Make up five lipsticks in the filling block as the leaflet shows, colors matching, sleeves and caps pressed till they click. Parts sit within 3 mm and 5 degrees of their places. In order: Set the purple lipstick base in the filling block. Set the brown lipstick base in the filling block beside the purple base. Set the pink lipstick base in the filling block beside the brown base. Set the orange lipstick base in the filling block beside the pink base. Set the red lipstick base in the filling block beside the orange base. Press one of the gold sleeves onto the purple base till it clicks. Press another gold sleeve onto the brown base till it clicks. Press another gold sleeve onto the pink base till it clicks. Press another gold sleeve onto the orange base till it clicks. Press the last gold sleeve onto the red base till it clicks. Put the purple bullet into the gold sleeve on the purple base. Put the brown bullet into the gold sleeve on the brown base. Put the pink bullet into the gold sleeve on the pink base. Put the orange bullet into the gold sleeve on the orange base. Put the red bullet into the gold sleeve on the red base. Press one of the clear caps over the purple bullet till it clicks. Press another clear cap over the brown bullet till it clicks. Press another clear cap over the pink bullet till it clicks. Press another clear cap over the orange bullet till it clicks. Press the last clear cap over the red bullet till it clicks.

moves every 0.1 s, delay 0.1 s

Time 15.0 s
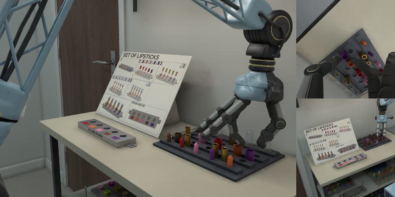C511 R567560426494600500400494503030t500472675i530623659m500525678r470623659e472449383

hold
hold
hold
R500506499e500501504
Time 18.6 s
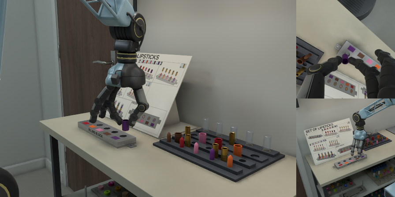C511 R481559465495600502405495530017t500478675i530595676m500517677r470594676e436438372

R498506501
hold
R501500499
hold
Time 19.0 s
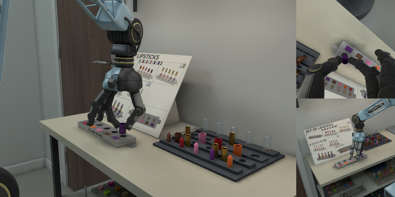C511 R479561466495600502405495531017t500478675i530595676m500517677r470594676e436439374

hold
hold
R500500500
R501502500
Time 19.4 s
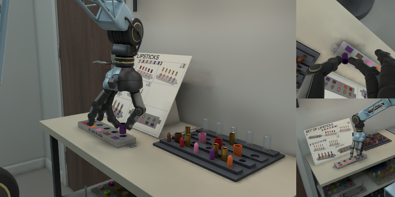C511 R480561465495600502405495531017t500478675i530595676m500517677r470594676e436439373

R502503500
R502505500m500488496
R500506500
R500507500
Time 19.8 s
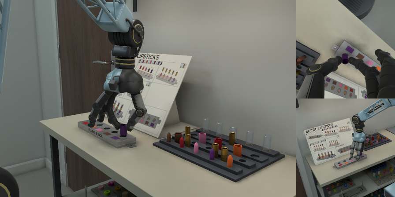C511 R480563465495600502405495531017t500478675i530595676m500518678r470594676e437439374

R500506500
R500505500
R500505500
R500504500
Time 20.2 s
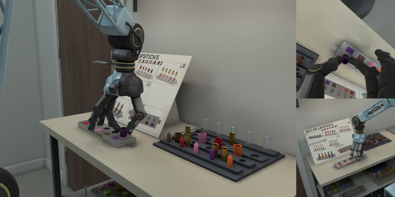C511 R480565465495600502405495531017t500478675i530595676m500518678r470594676e437439375

R500503500
R500502499t500505499m500493498
Rt500501500m500499500
R500501500t500499500m500501500
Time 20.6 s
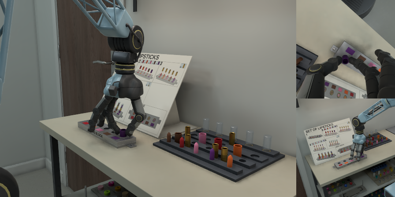C511 R480566465495600502405495531017t500478675i530595676m500518678r470594676e438439376

hold
Rt500499500
Rt500498500m500500499
Rt500495500i500502499m500504499r500502499
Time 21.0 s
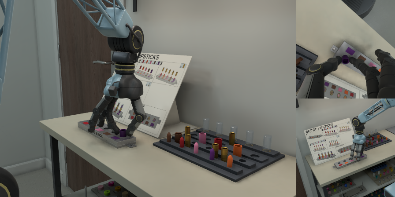C511 R480566465495600502405495531020t500477675i530595676m500520678r470594676e438439376

Rt500494500m500505500
Rt500494500m500504500
R500499499t500495500m500501500
R500490499t500496500
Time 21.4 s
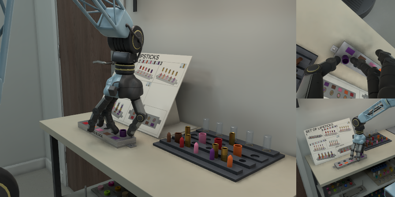C511 R480567465495600502405495531029t500472675i530596675m500524678r470596675e438439376

R503479499t500499500i500504498m500501500r500504498
R520475497498500501500t500502500i500513493r500513493
R541480494495500502500i500516491r500521488
R558489492493499503500i500519488r500519488
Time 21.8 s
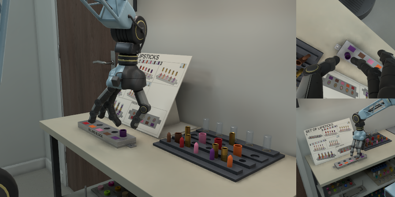C511 R485559464495600500405495531031t500471675i530604671m500525678r470604671e437439374

R564495490493499503500i500515489r500512492e526510529
R565499489494500502500t500500501i500511492r500509493
R562502490494500502500i500506495
R552504491494500501500
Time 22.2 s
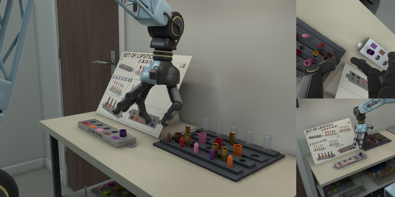C511 R509557461491599492405494531030t500472676i530623658m500525678r470622659e447442384

R540507493495500501500i500501499
R521507497497500500500r500501499
R508506499
R500504500
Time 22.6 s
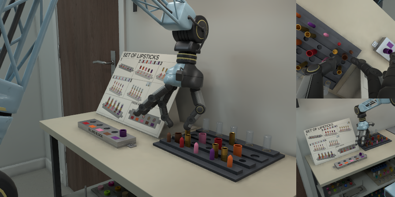C511 R523559459489598486405494531030t500472676i530624657m500525678r470624658e456447392

hold
hold
hold
hold
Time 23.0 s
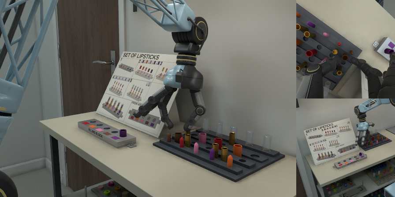C511 R523560459489598486405494531030t500472676i530624657m500525678r470624657e456447393

R500507500
R501513500
R501516500
R500513500t500502500m500499500
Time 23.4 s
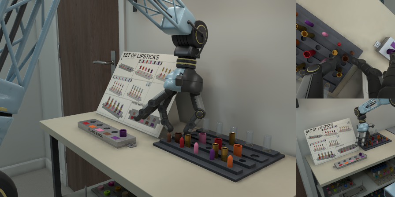C511 R523563459489598486405494531030t500472676i530624657m500525678r470624657e457447393

R499509499500499500500t500505500m500496500
R500506500t500505500
Rt500505500m500496500
R500501500t500505500m500496500
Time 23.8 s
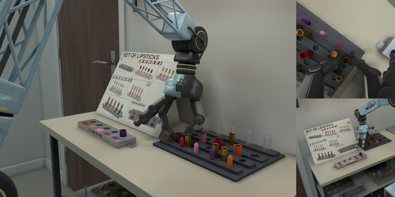C511 R523567459489598485405494530023t500476676i530624657m500522678r470624657e458448395

Rt500505500m500496500
Rt500501500m500499500
Rt500504498i500498502m500494497r500498502
Rt500507497i500493506m500488495r500493506
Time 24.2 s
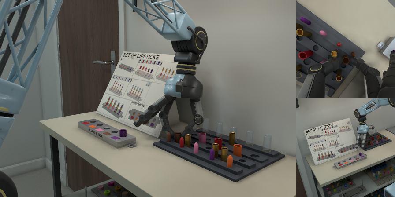C511 R523567459489598485405494530019t500479676i530624657m500521678r470624657e458448395

Rt500509496i500493506m500486494r500493506
R500490500i500492506r500492506
R500474500t500509497i500492506m500487496r500492506
R491465507i500492506r500492506
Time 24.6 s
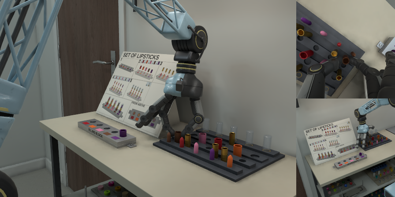C511 R523564459489598485405494530017t500480675i530616664m500519677r470616664e458448394

R475470519500499500500i500492505r500492505
R457482529499498500500i500492505m500486495r500492505
R447491531499498500500i500492505r500492505
R440496528500498500500i500492505r500492505
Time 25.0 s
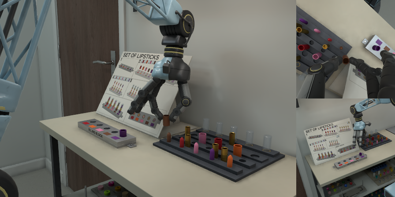C511 R512554466490598485404495529017t500480675i530606671m500519677r470606671e453446392

R437501524500498500500i500493504
R436504518500498501500
R439508512500498501500
R448512507500498501500
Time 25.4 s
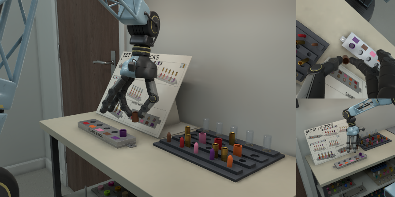C511 R486555475491598484404495526017t500480675i530599675m500519677r470600675e445444390

R461515502
R477514500500499501500t500508497i500498500
R491511500
R498506500i500498501
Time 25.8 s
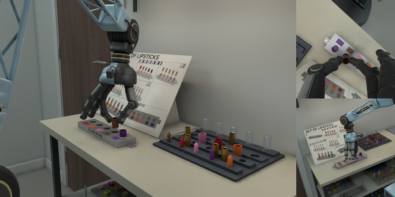C511 R472560475491598484403495524017t500480675i530597675m500519677r470599675e441443389

hold
hold
hold
hold
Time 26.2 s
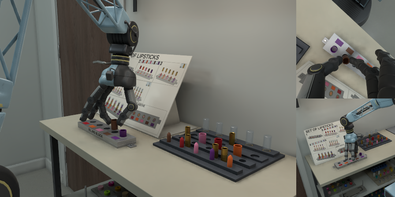C511 R472561475490598484403495524017t500480675i530596676m500519677r470599675e441443390

hold
R500501500
R500503500
R500505500
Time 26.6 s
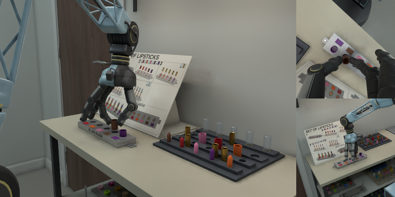C511 R472562475490598484403494524017t500480675i530596676m500519677r470599675e441443390

R500505500
R500506500
R500506500
R500506500
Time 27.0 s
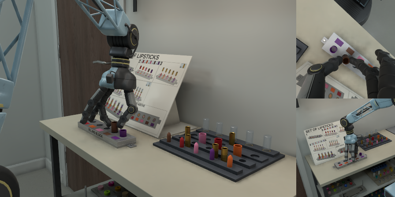C511 R472564476490598484403494524017t500480675i530596676m500519677r470599675e442443391

R500505500
R500504500
R500503500
Rt500506498i500499500m500489496
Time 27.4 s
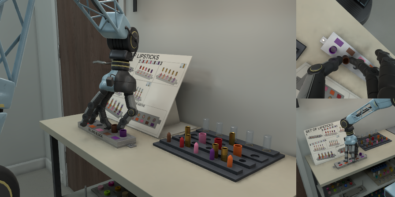C511 R472566476490598484403494524017t500480675i530596676m500519677r470599675e442444392

R500501500t500502499m500496499
R500501500t500499500i500501500m500501500
Ri500501500
Rt500499500
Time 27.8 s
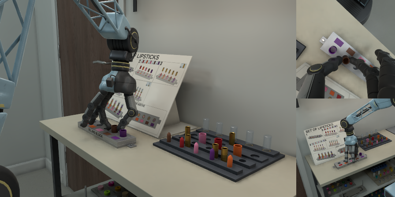C511 R472566476490598484403494524019t500479675i530596676m500521678r470599675e442444392

Rm500500499
Rt500497500m500502500
Rt500494500m500504500
Rt500494500
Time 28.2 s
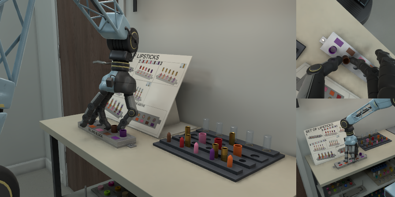C511 R472566476490598484403494524022t500478675i530596676m500523678r470599675e442444392

Rt500494501m500501500
R500493499
R500477500
R509468495502498499500t500499500i500508496r500507496
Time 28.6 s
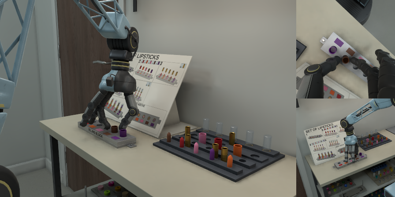C511 R472565475490598484403494524029t500472676i530596676m500525678r470599675e442444392

R528474484503495499500i500516491r500514491
R547487474504493499500i500517490m500501500r500515491
R559495471504493500500i500514490r500514490
R563498473504494499500i500511491r500512490e509500494
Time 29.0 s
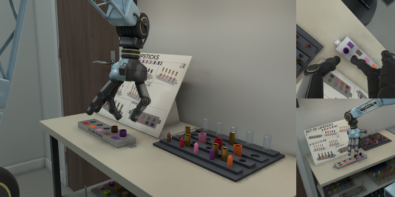C511 R485556469492599488402495517030t500472676i530612667m500525678r470613666e441441384

R567499476504494499500i500510491r500509492e512502500
R568500479504494499500i500508494r500506495
R569501482504494499500i500505496
R567504487504494499500
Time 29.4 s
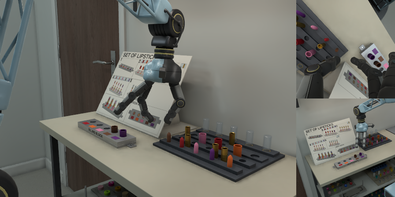C511 R512555461493600493401494508030t500472676i530624657m500526678r470624657e447442383

R564504491504494499500
R557506494504494499500i500503497
R545507497504494499500i500503497
R529508499503496499500i500505496
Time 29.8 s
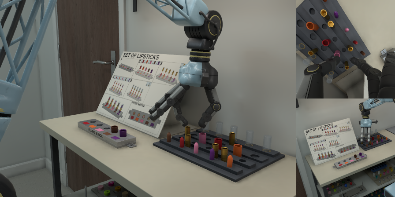C511 R536557458493600498400493499030t500472676i530621660m500526678r470624657e458446388

R513507500
R503505500
Ri500501499
R499501500500499499500
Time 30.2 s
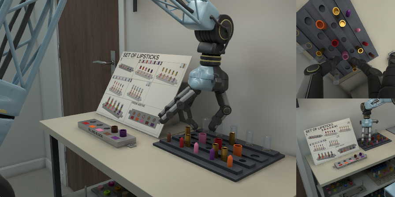C511 R542560458494600500400494497030t500472676i530625657m500526678r470624657e463448390

hold
hold
hold
R500506500
